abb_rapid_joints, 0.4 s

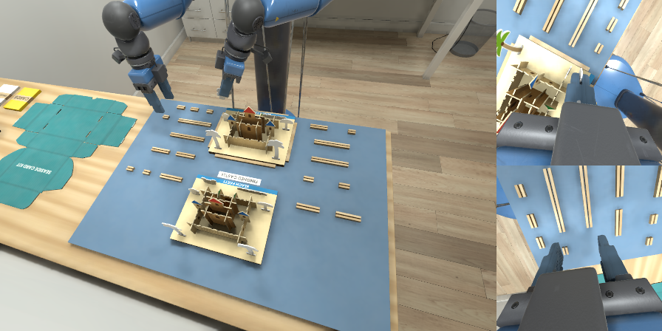R joints 0 -1 106 3 -101 -91, 441 -205 957, 7 5 -100, 100 3 7, 54. L joints -33 -9 110 14 -82 -38, 363 -36 954, 14 -38 -91, -95 -32 -1, 2. Torso joints 832. Base. Camera 868 227 1421, -48 -22 -85, -27 96 -9
T_ROB_R: MoveAbsJ [0.3,-1.3,106.4,3.2,-100.9,-91.3], vmax, fine, tool0;
T_ROB_R: g_MoveTo 54.0;
T_ROB_L: MoveAbsJ [-33.4,-8.6,110.0,14.3,-81.9,-37.9], vmax, fine, tool0;
T_ROB_L: g_MoveTo 1.7;
Set_torso [831.8];
Set_base [0.0,0.0,0.0];

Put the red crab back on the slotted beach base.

T_ROB_R: MoveAbsJ [-0.8,0.8,103.8,0.3,-104.3,-89.2], vmax, fine, tool0;
T_ROB_L: MoveAbsJ [-37.6,-4.3,106.1,5.9,-93.6,-44.0], vmax, fine, tool0;
T_ROB_L: g_MoveTo 0.0;
